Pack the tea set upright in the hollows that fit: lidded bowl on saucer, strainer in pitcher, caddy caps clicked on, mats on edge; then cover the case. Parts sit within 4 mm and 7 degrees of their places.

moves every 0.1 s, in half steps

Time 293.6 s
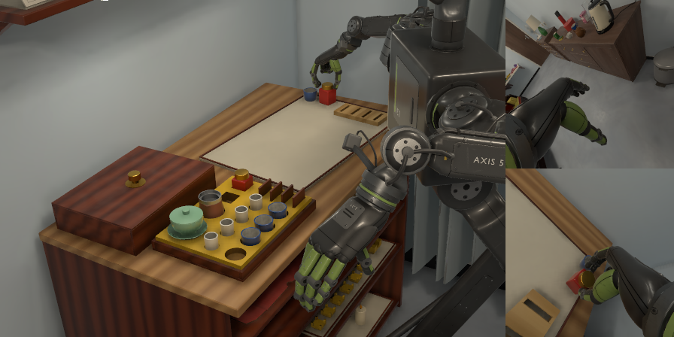C529 R548719775499600500410499544042t515518624i524575626m507576625r490540566l479539560e611654706 L525662450500600500588500548096t515512623i521394624m504394625r487393622l472396602e622625452

Rt500504500i500494500m500495500
Rt500504500i500494500m500495500
Rt500504500i500494500m500495500
Rt500499500i499499500m500495500
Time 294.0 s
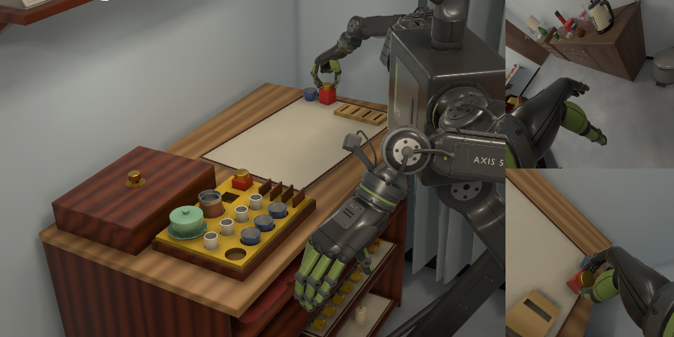C529 R548719775499600500410499544035t515520625i525571626m507570625r490540566l479539560e611654706 L525662450500600500588500548096t515512623i521394624m504394625r487393622l472396602e622625452

Rm500495500
Rt500503499i499496499m499500500
Rt501513498i500493499m499498499r500500499l500500499
Rt501520496i499490498m499495498r500500497l501500497
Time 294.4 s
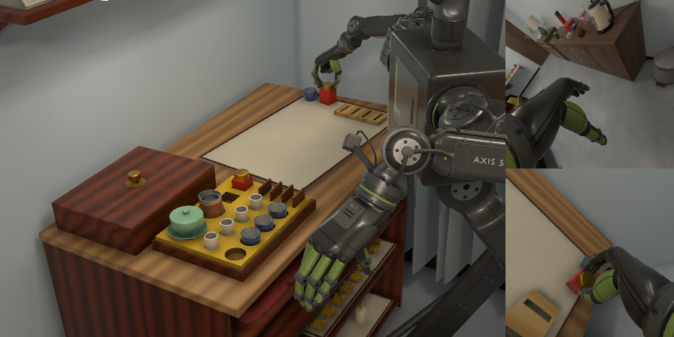C529 R548719775499600500410499544033t515520624i524570626m506568625r490540566l479539559e611654706 L525662450500600500588500548096t515512623i521394624m504394625r487393622l472396602e622625452

Rt502517497m500494498
Ri498488497m500493497r500500497l501501497
Rr500500497
Rr500500497l500500498
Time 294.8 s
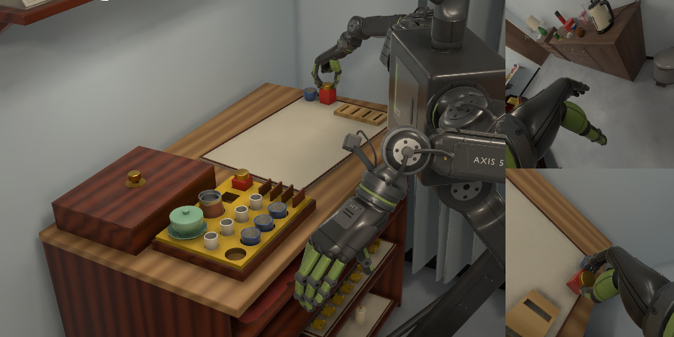C529 R548719775499600500410499544032t514522624i524570626m506567625r490540563l479540556e611654706 L525662450500600500588500548096t515512623i521394624m504394625r487393622l472396602e622625452

Rt502517496r500500497l500500498
Rr500500497l500500498
R498496498t503517496i498487497l500501498
R498490498t503518496m500493498r500501498l500501498
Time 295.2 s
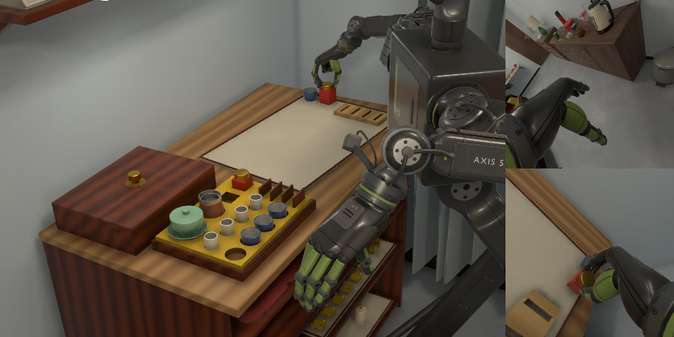C529 R548718774499600500410499544032t514522624i524570626m506567625r490540559l479540553e611654706 L525662450500600500588500548096t515512623i521394624m504394625r487393622l472396602e622625452

R498484500
R498480500i499486496r500501498l500501499
R498486498t503519495r499501499l500501499
Rt503521495i498485496m500491497r499501499
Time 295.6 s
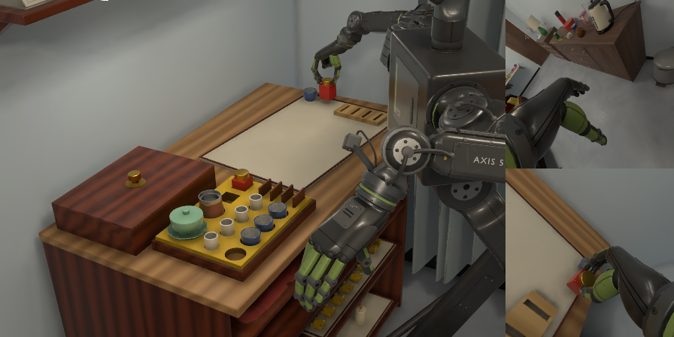C529 R548715774499600500410499544031t514522624i524570626m506567625r490541557l478542551e612652706 L525662450500600500588500548096t515512623i521394624m504394625r487393622l472396602e622625452

Rr499501499
Rr500502499
hold
hold
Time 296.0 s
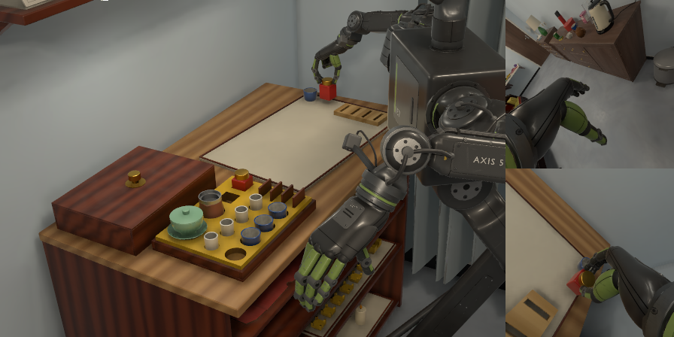C529 R548715775499600500410499544031t514522624i524570626m506567625r490543556l478542551e612652706 L525662450500600500588500548096t515512623i521394624m504394625r487393622l472396602e622625452

R498480500
R498458498
R496440496
R490432493
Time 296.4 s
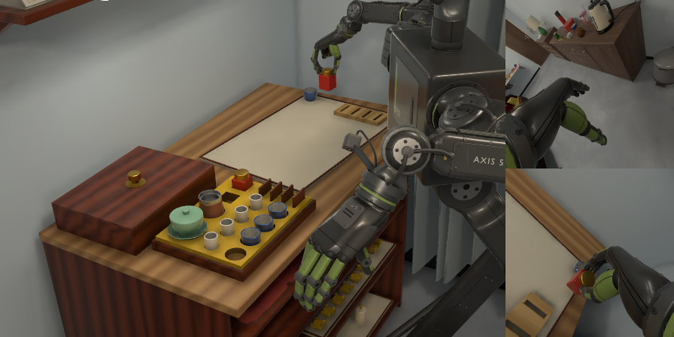C529 R547704774499600500410499544031t514522624i524570626m506567625r490543556l478542551e613648706 L525662450500600500588500548096t515512623i521394624m504394625r487393622l472396602e622625452

R469450478
R446474463
R427490448500498500500t504522494i498484495
R417498438500496500500
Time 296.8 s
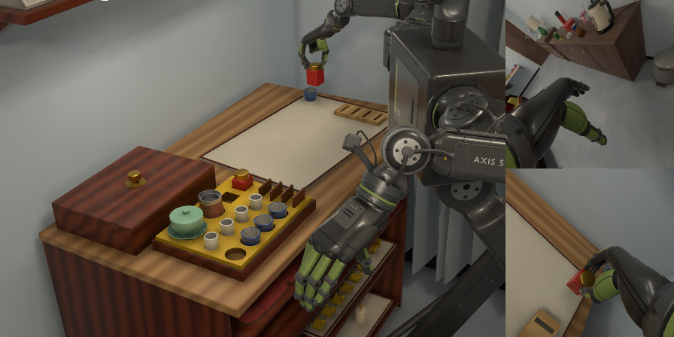C529 R535699765499600500410499543031t515522624i524570626m506567625r490543556l478542551e613642706 L525662450500600500588500548096t515512623i521394624m504394625r487393622l472396602e621625452

R415502432500496500500
R416502430498496500500
R420502428498496500500
R422502426500496502500
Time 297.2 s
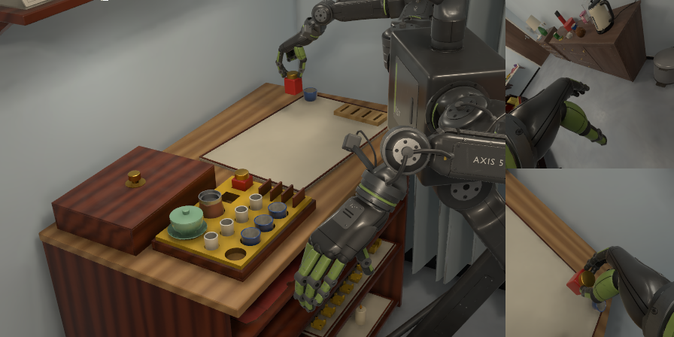C529 R519699752500600500409500541031t515522624i524570626m506567625r490543556l478542551e607638709 L525662450500600500588500548096t515512623i521394624m504394625r487393622l472396602e622625453

R426502424500496502500
R428502419
R430502417500498500500e464504510
R434502415500496500500
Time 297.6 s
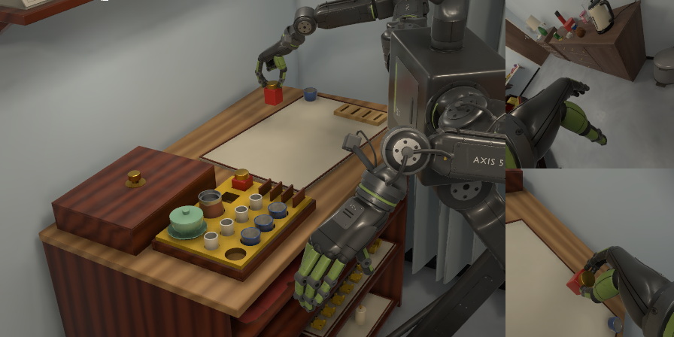C529 R502699732499600500408499538031t515522624i524570626m506567625r490543556l478542551e599637711 L525662450500600500588500548096t515512623i521394624m504394625r487393622l472396602e622625453

R438500413500496500500
R441502409498496500500
R443502407
R447502407500496500500
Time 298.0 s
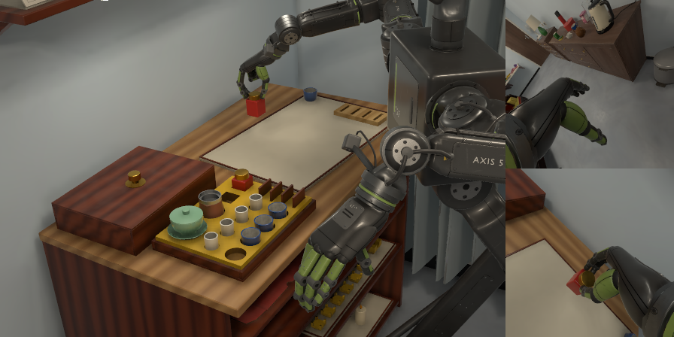C529 R489699711499600499407499536031t515522624i524570626m506567625r490543556l478542551e589638713 L525662450500600500588500548096t515512623i521394624m504394625r487393622l472396602e622624453

R453504404500496500500
R457502402500496502500
R461502400
R465502400500496500500
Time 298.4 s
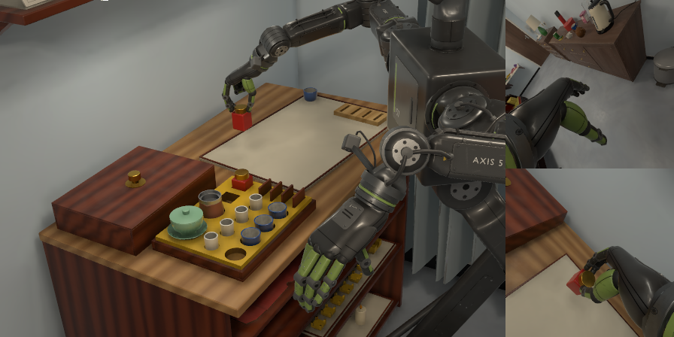C529 R481699692498600499406498533031t515522624i524570626m506567625r490543556l478542551e576641713 L524662450500600500588500548096t515512623i521394624m504394625r487393622l472396602e622624453

R469502397498496500500
R473502397498496500500
R477502397500496500500
R481502395500496500500
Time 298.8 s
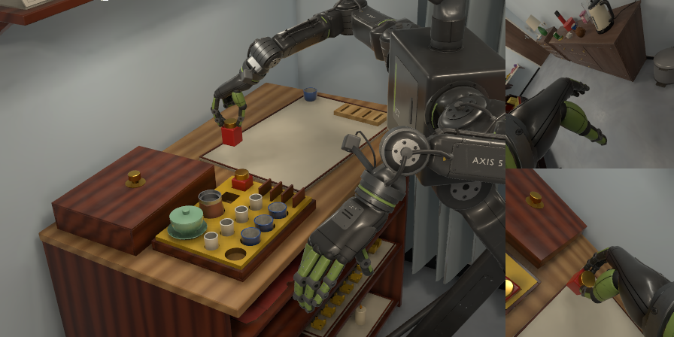C529 R475699667498600499405498530031t515522624i524570626m506567625r490543556l478542551e560644710 L524662450500600500588500548096t515512623i521394624m504394625r487393622l472396602e622624453

R487502395e423508474
R491502394500496500500e420504466
R493502394500496500500e420508460
R497502394498496500500e422508454
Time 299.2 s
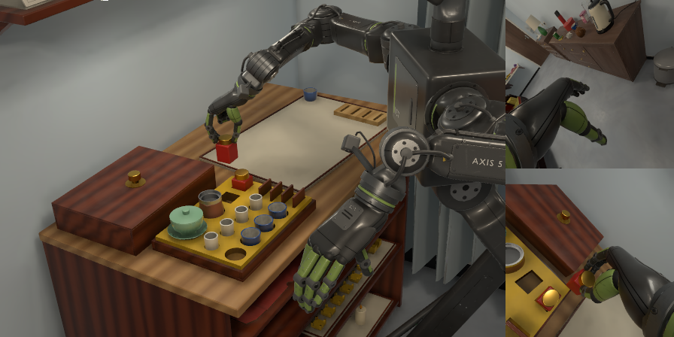C529 R473699643498600499404499528031t515522624i524570626m506567625r490543556l478542551e542647702 L524662450500600500588500548096t515512623i521394624m504394625r487393622l472396602e622625453

R499502398
R501502404500496500500
R504508418
R505516438
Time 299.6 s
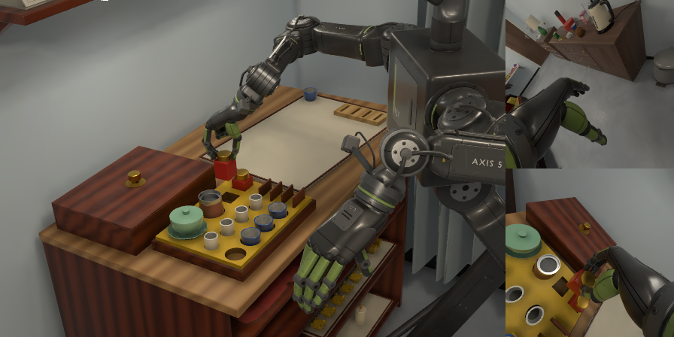C529 R473700623498600499403499526031t515522624i524570626m506567625r490543556l478542551e527650691 L524662449500600500588500548096t515512623i521394624m504394625r487393622l472396602e622625453

R504534466t504521495i497483495m500492498
R501548488
R502546500
R502534502t502521494i498488496m500491496
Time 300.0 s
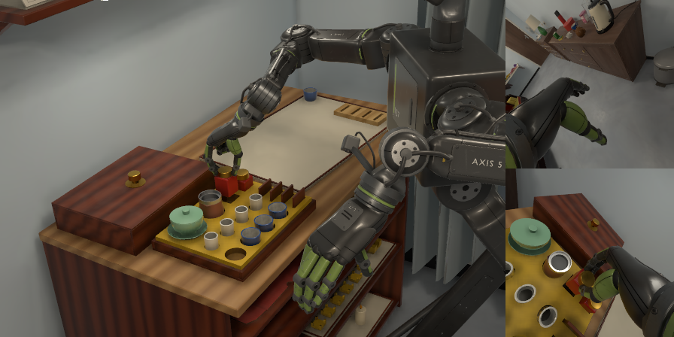C529 R473708620498600499403499526029t517523624i523566625m506567626r490543556l478542551e524654687 L524662450500600500588500548096t515512623i521394624m504394625r487393622l472396602e622625452

R502516502
hold
hold
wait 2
Rt500522494m500492497
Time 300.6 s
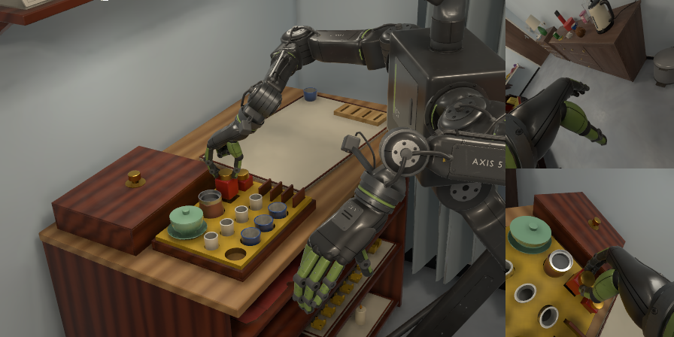C529 R473710620498600498403499526029t517522624i523566625m506567625r490543556l478542551e524655687 L524662449500600500588500548096t515512623i521394624m504394625r487393622l472396602e622625453

hold
R502502504
hold
R502502504
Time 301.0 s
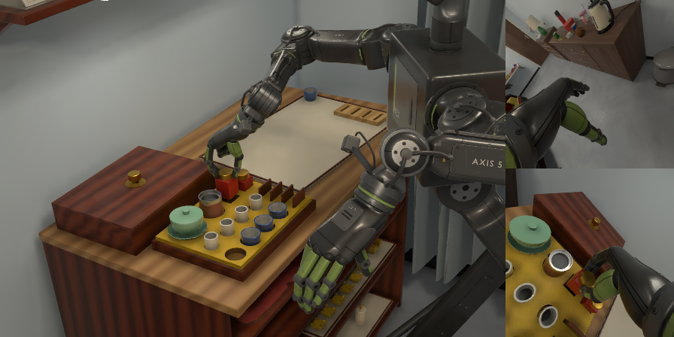C529 R473710620498600498403499526029t516523624i523566625m506567625r490543556l478542551e524655687 L524662449500600500588500548096t515512623i521394624m504394625r487393622l472396602e622625453

hold
hold
R504506500
R506512500e498494498
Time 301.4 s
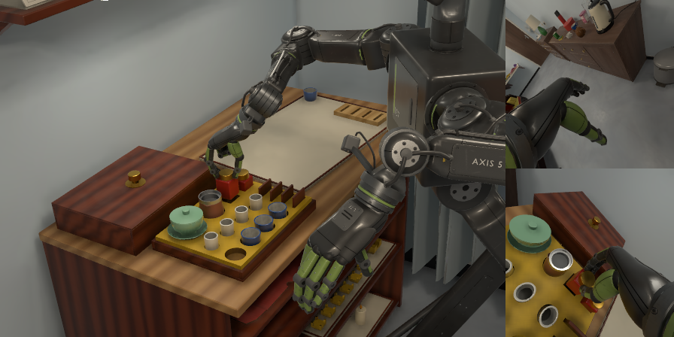C529 R474710620498600498403499526029t516523624i523566625m506567625r490543556l478542551e524655687 L524662450500600500588500548096t515512623i521394624m504394625r487393622l472396602e622625453

R504514500
R500512500
R502514502
R502512502
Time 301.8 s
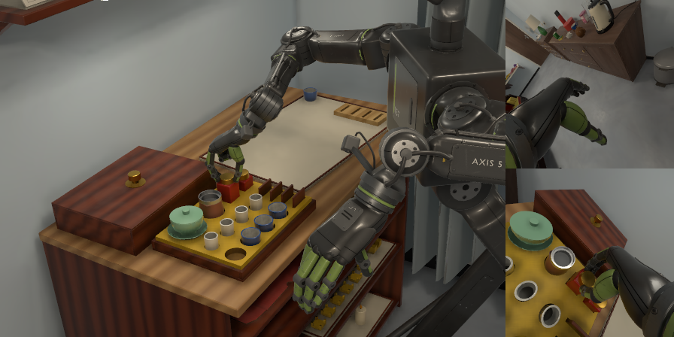C529 R474713620498600498403499526029t516523624i523566625m506567625r490543556l478542551e524656687 L524662449500600500588500548096t515512623i521394624m504394625r487393622l472396602e622625453

hold
Rt500521495i499489497
hold
hold
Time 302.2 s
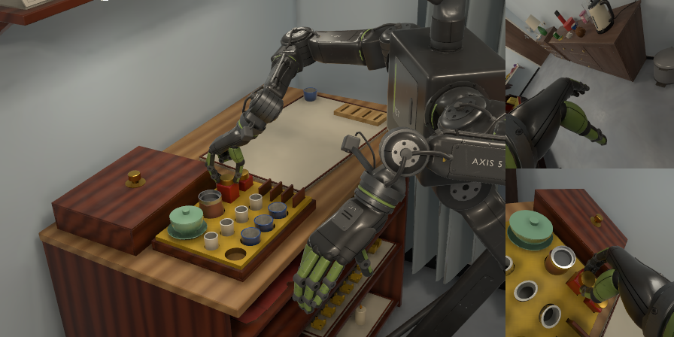C529 R474713620498600498403499526029t515523624i524566625m507567625r490543556l478542551e524656687 L524662449500600500588500548096t515512623i521394624m504394625r487393622l472396602e622624453

hold
R502512502
R502524502
R502526502
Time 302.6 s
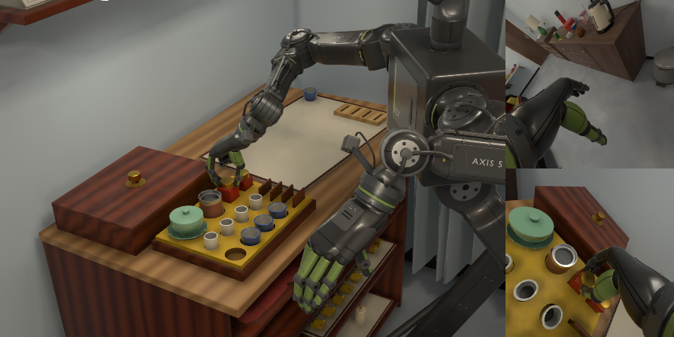C529 R474716620498600498403499526029t515523624i524566625m507567625r490543556l478542551e524657686 L524662449500600500588500548096t515512623i521394624m504394625r487393622l472396602e622624453

R502520502
R502512502
R502506502
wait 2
Rt501511498i499494499m500495499
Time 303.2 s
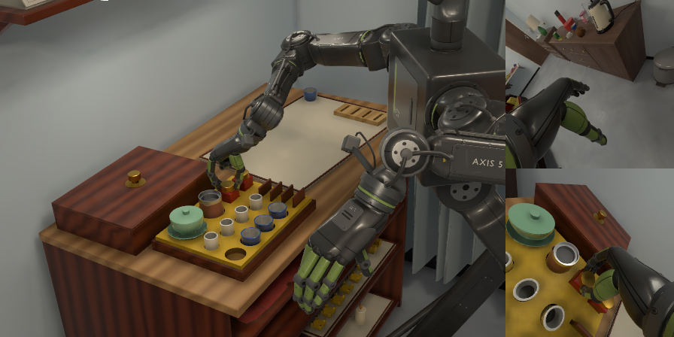C529 R474718620498600498403499526029t515522624i524566625m507567625r490543556l478542551e524659686 L524662449500600500588500548096t515512623i521394624m504394625r487393622l472396602e622624453

Rt499500500i500499500m500499500
Rt500498500i500502500m500502500
Rt500496500i500504500m500504500
Rt500494500i500509500m500508500r500499502l500499501
Rt500496500i500510500m500507500r500496504l501497503
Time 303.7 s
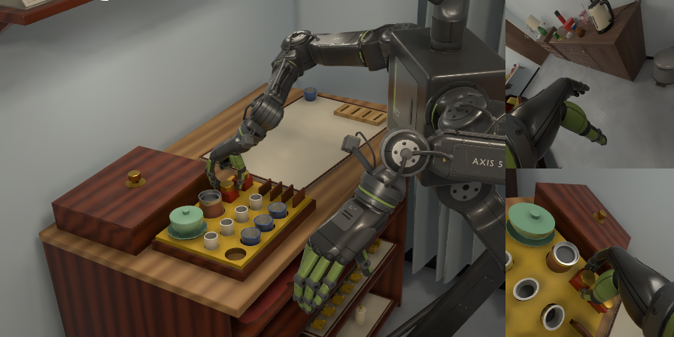C529 R474718620498600498403499526042t515517625i524573625m507574625r490542557l478541552e524659686 L524662449500600500588500548096t515512623i521394624m504394625r487393622l472396602e622625453

Rt500499500i500509500r500499505l500499504
Ri500506500m500501500r500499503l500499503
R500492502i500499500r500501504
R500472500l500500503
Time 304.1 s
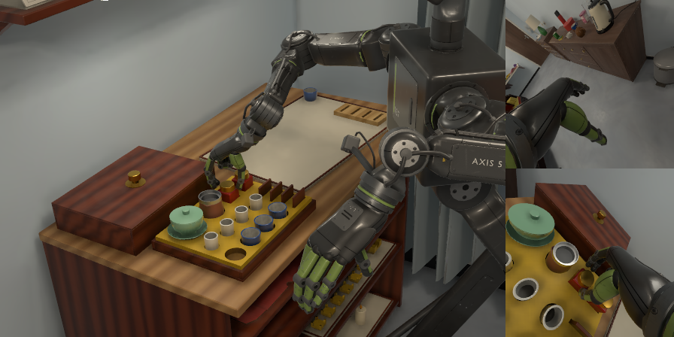C529 R474717620498600498403499526046t515517625i524578625m507576625r490541562l478539555e525658686 L524662450500600500588500548096t515512623i521394624m504394625r487393622l472396602e622625453

R500456504t500494500i500504500m500507500r500501503
R500452510r500500502l500500503
R501464530500502500500l501500502
R501484558500504500500r500499501e534474538
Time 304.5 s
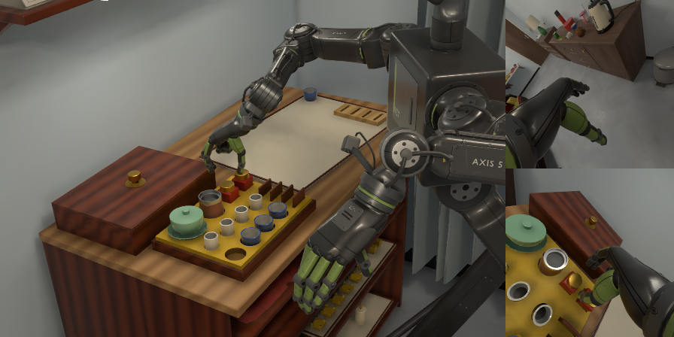C529 R474708624498600499404498527057t514511625i524583625m507583625r490541565l478540559e526654689 L524662449500600500588500548096t515512623i521394624m504394625r487393622l472396602e622624453

R500498584500506500500r500499501l501500501e551474550
R501502600500506500500
R505502606500508500500
R507502608500508500500
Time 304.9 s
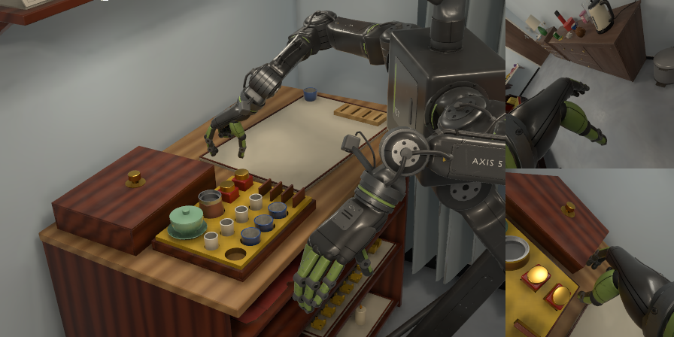C529 R474708646498600499405499532057t514511625i524583625m507583625r490540566l479539560e540650700 L524662450500600500588500548096t515512623i521394624m504394625r487393622l472396602e622625453

R509502606500508500500
R511502606500508500500
R515502605500508500500
R517502605500508500500
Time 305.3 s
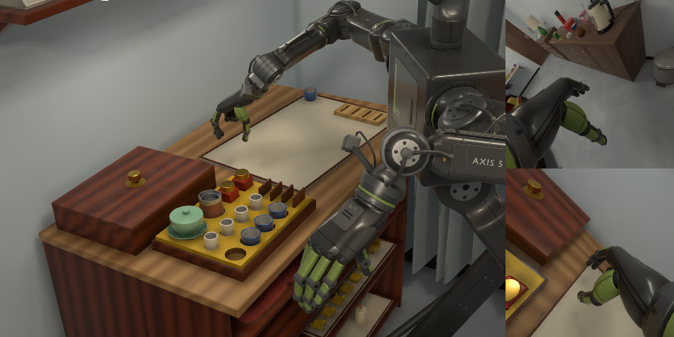C529 R477708669498600499407499538057t514511625i524583625m507583625r490540566l479539560e556646709 L524662450500600500588500548096t515512623i521394624m504394625r487393622l472396602e622625453

R521504603500508500500
R523504603500508500500
R525502603500508500500
R527502601500508500500
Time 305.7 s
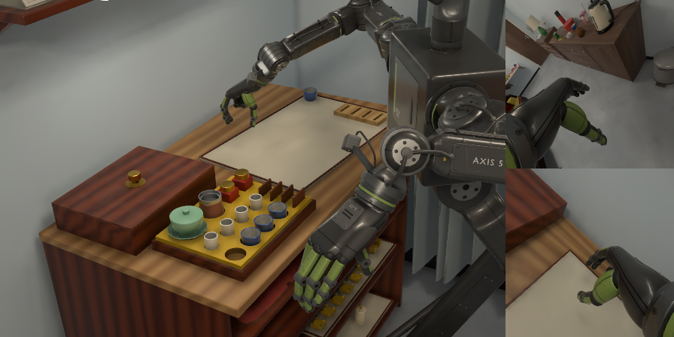C529 R482708692498600499410499543057t514511625i524583625m507583625r490540566l479539560e571642712 L524662450500600500588500548096t515512623i521394624m504394625r487393622l472396602e622625453

R531502601500508500500
R535502598500508498500e554488503
R537504598502508498500e550492502
R539502596502508500500
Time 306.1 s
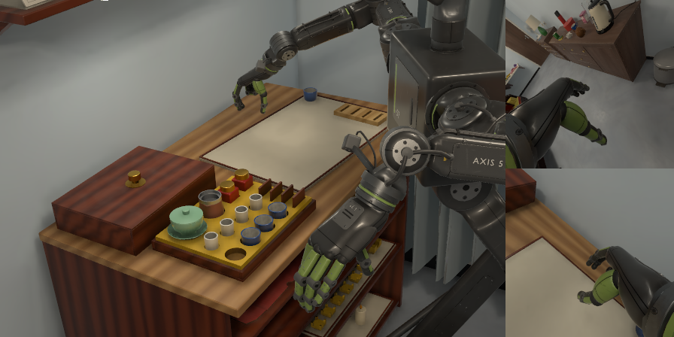C529 R489708714499600499412500548057t514511625i524583625m507583625r490540566l479539560e583639713 L525662450500600500588500548096t515512623i521394624m504394625r487393622l472396602e622625452

R543502596500510500500
R545504594500510500500
R547502592500508500500
R549502592500508500500
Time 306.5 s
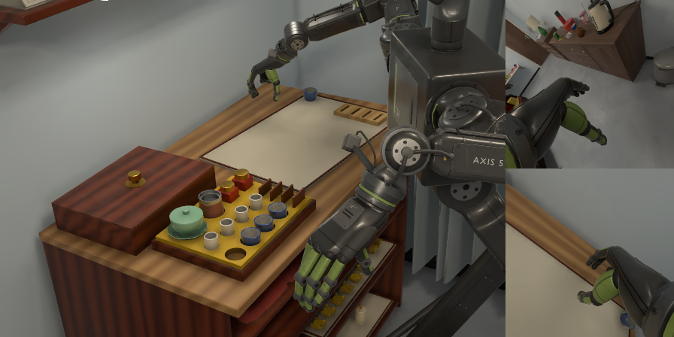C529 R498708733499600499416500553057t514511625i524583625m507583625r490540566l479539560e591636712 L525662450500600500588500548096t515512623i521394624m504394625r487393622l472396602e622625453

R553504589502508500500e528498497
R554504587502508500500
R556502585500508500500
R560502585500508498500
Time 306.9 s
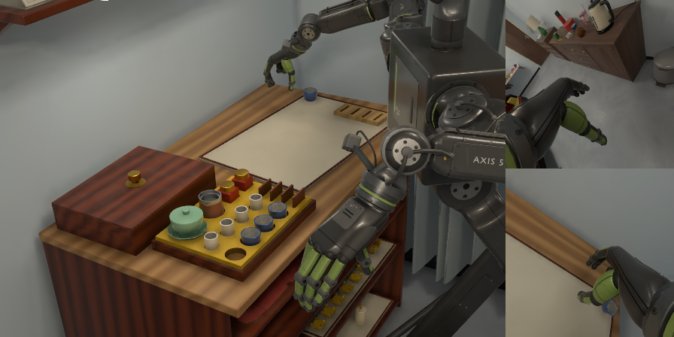C529 R512708755499600499419500559057t514511625i524583625m507583625r490540566l479539560e596636711 L525662450500600500588500548096t515512623i521394624m504394625r487393622l472396602e622624453

R560502583502508500500
R562502581502508500500
R562502577500508500500
R562502573500506498500
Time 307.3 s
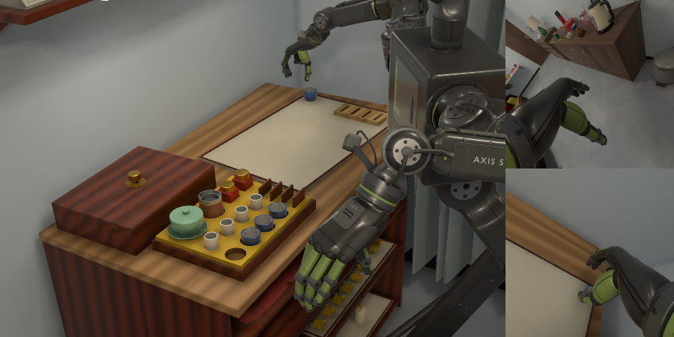C529 R526709773499600499423500564057t514511625i524583625m507583625r490540566l479539560e598638711 L525662450500600500588500548096t515512623i521394624m504394625r487393622l472396602e622624453

R555506563502506498500
R547514552
R532528534500504500500
R513544515500502500500
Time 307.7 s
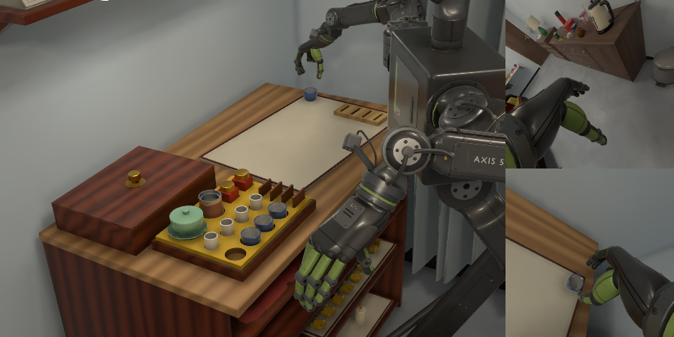C529 R535713783499600499425500567057t514511625i524583625m507583625r490540566l479539560e597642711 L525662450500600500588500548096t515512623i521394624m504394625r487393622l472396602e622624453

R500546504
R498538500
R500524500
hold
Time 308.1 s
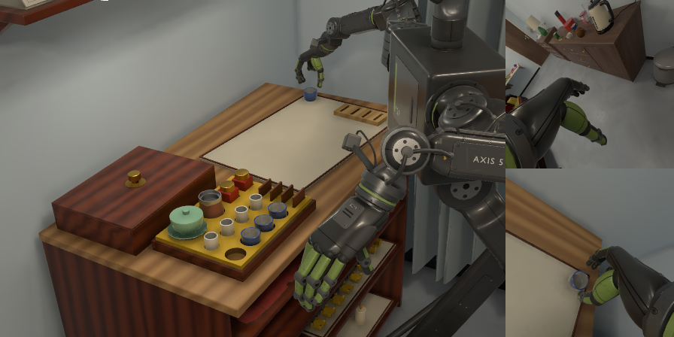C529 R535720784500600499425500566057t514511625i524583625m507583625r490540566l479539560e594646712 L525662450500600500588500548096t515512623i521394624m504394625r487393622l472396602e622624453

hold
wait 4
R498502498
R496504496
hold
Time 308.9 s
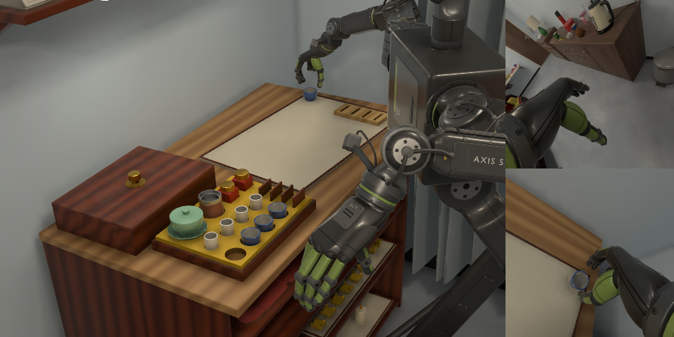C529 R535720783500600499425500566057t514511625i524583625m507583625r490540566l479539560e594646712 L525662450500600500588500548096t515512623i521394624m504394625r487393622l472396602e622624453

hold
hold
R496514498502500500500
R496526498
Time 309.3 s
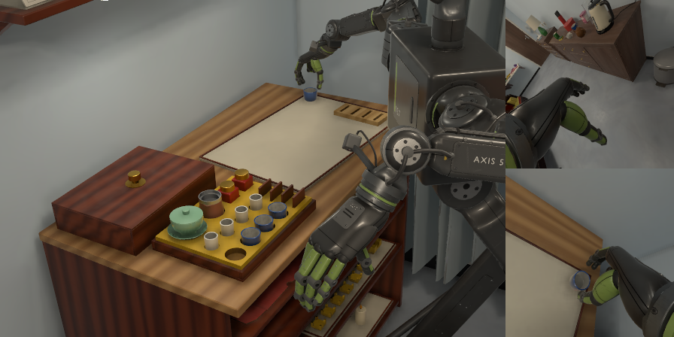C529 R535722783500600500425500566057t514511625i524583625m507583625r490540566l479539560e594646712 L525662450500600500588500548096t515512623i521394624m504394625r487393622l472396602e622624453

R496532500502500500500
R496530500t501505500i500495500m500495500
R498526500
R500520500i500495500m500495500
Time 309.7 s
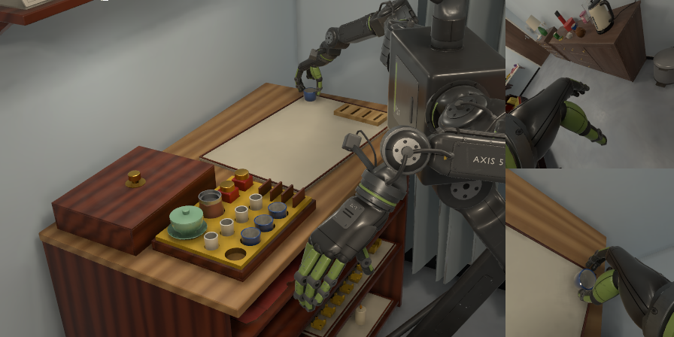C529 R534727783500600500425499567049t515515625i524579625m507579625r490540566l479539560e592649712 L525662450500600500588500548096t515512623i521394624m504394625r487393622l472396602e622624453

Rt500504500i500495500m500495500
R498504500t500504500i500495500m500495500
Rt500504500i500495500m500495500
Rt500504500i500495500m500495500
Rt500501500i499500500m500499500
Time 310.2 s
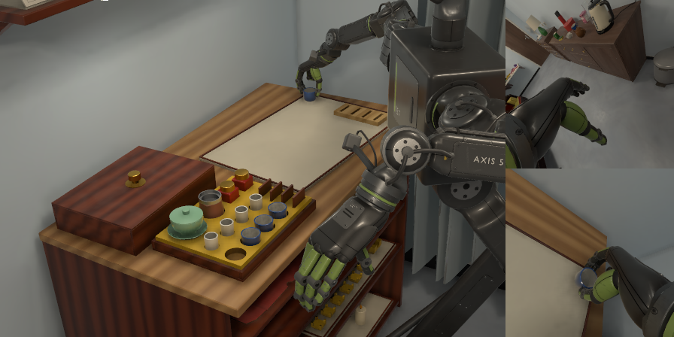C529 R534728783499600500425499567040t515518625i524573625m507573626r490540566l479539560e591649712 L525662450500600500588500548096t515512623i521394624m504394625r487393622l472396602e622624453

Rt500507499i499499500m500498499l500500499
Rt501513497i499496499m500496498r500500497l500500497
Rt501515497i500493499m499494498
R498500500m499493498r500500497l501500497
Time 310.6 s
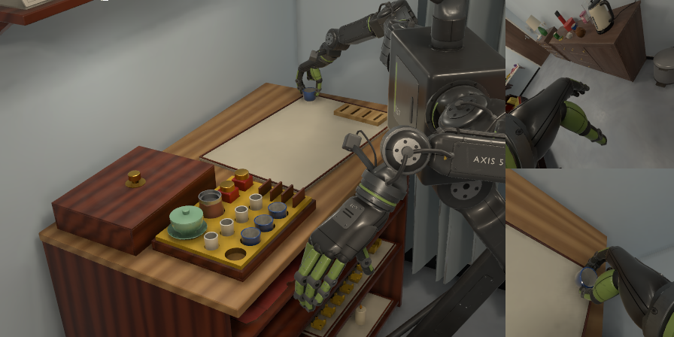C529 R534728783500600500425499567038t515520624i523573625m507573625r490540564l479540558e591649712 L525662450500600500588500548096t515512623i521394624m504394625r487393622l472396602e622624453

R498484500i499491498m500492498r500500497l501501498
R498462500t500514497l501501498
R500434498r500500497l500500498
R498418492
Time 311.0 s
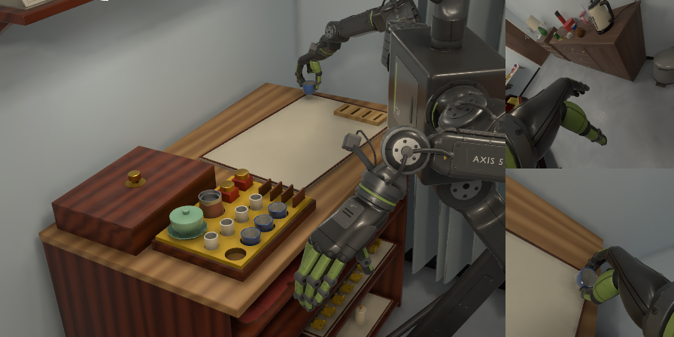C529 R534719783500600501425499567038t515520624i523572625m506572625r490540560l479540554e595645712 L525662450500600500588500548096t515512623i521394624m504394625r487393622l472396602e622624453

R489428471500496500500i500493499r500501497l500500498
R477448445500494500500
R466472422500492500500e539466488
R461492406500490500500r499501498l500501499e531468488
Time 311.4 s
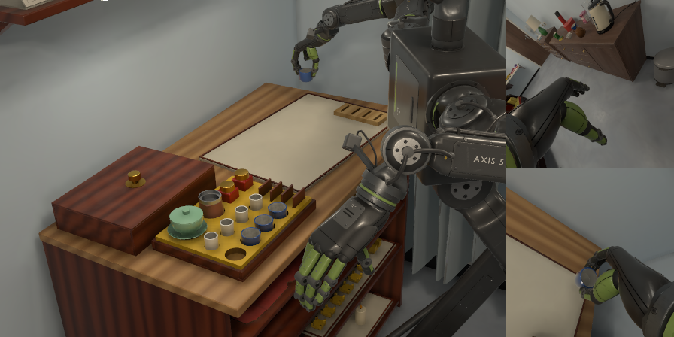C529 R530707772500600501423499563038t515520624i524572625m507572625r490541558l479540553e603636710 L525662450500600500588500548096t515512623i521394624m504394625r487393622l472396602e622624453

R459502400498490500500
R461504398498490500500
R461502398500488500500
R463502398500490500500e508486496
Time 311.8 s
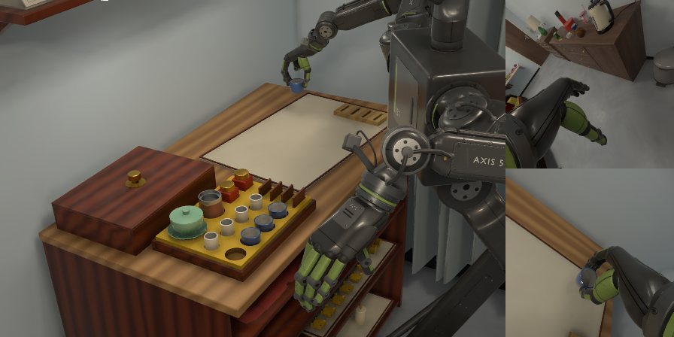C529 R522707750500600501417499556038t515520624i524572625m507572625r490542556l478541552e605629708 L525662450500600500588500548096t515512623i521394624m504394625r487393622l472396602e622625452

R463502398498490500500e506498498
R463502400498490500500e502502500
R465504398498490500500e496506502
R465504396500490500500e490510504
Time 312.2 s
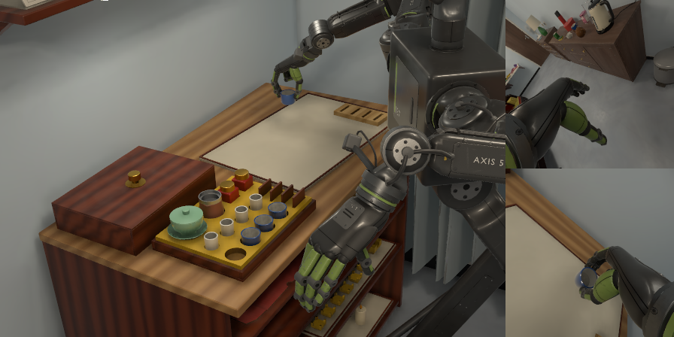C529 R515707727499600501413499550038t515520624i524572625m507572625r490542556l478541552e605630708 L525662450500600500588500548096t515512623i521394624m504394625r487393622l472396602e622625453

R465504398500488500500e482512507
R467502398498488500500e474514507
R469504395498490498500t502514497r500501499l500501499e466516510
R469504395500490498500
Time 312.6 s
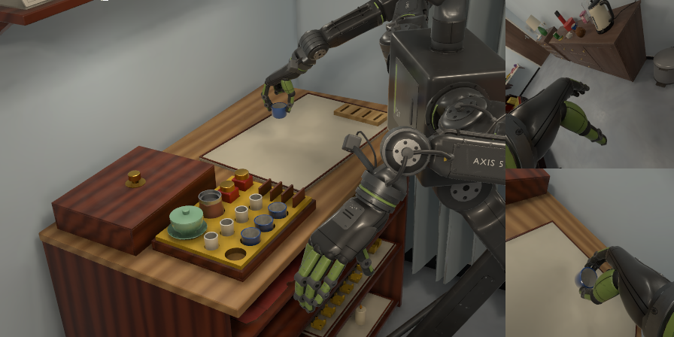C529 R508707704500600500410500543038t515520624i524572625m507572625r490542556l478542551e600633710 L525662450500600500588500548096t515512623i521394624m504394625r487393622l472396602e622625452

R469502397500490500500
R469504397498490500500
R471504395498488500500
R473504395500488500500
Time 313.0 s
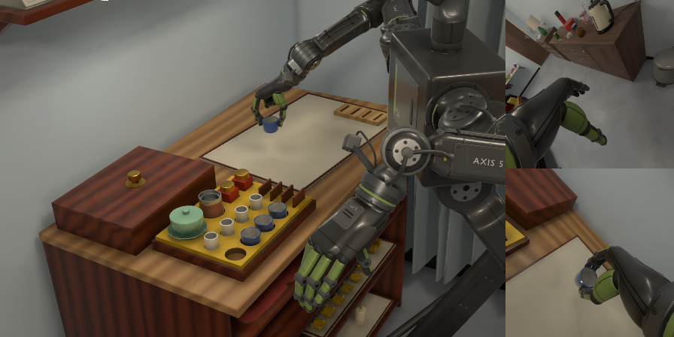C529 R501707681499600500406499535038t516520624i524573625m507572625r490543555l478542551e586638713 L525662450500600500588500548096t515512623i521394624m504394625r487393622l472396602e622625452

R473504395500490500500
R473504395500490500500
R475504395500488498500
R475502393500488498500e393526477
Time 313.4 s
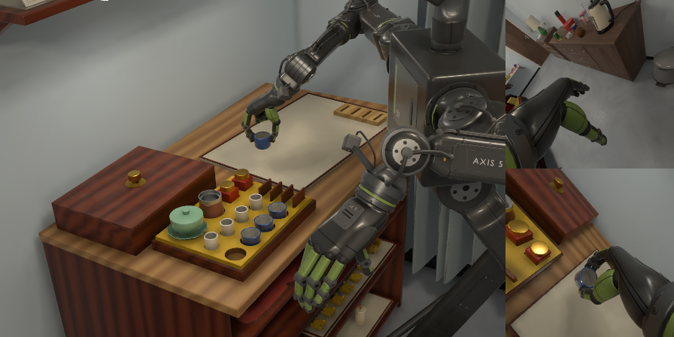C529 R497707661500600501404499528038t516520624i524573625m507572625r490543555l478542551e565645711 L525662450500600500588500548096t515512623i521394624m504394625r487393622l472396602e622625452

R477502393500490500500
R477502395500490502500
R479504395498490500500
R481502395498490500500
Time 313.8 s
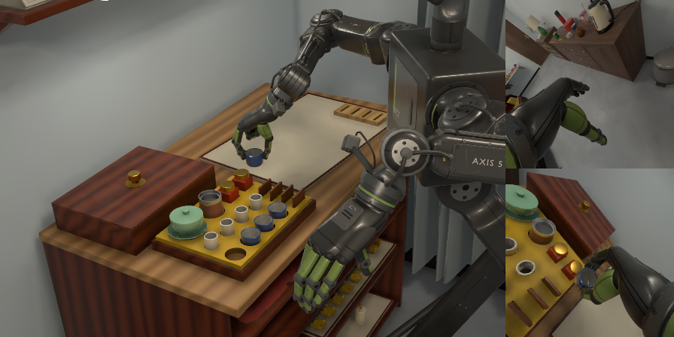C529 R491707634500600500402500519038t516520624i524573625m507572625r490543555l478542551e541651701 L524662450500600500588500548096t515512623i521394624m504394625r487393622l472396602e622625453

R483502395500488500500e404514427
R483502395500488500500
R483502395500490500500
R485502395500490500500
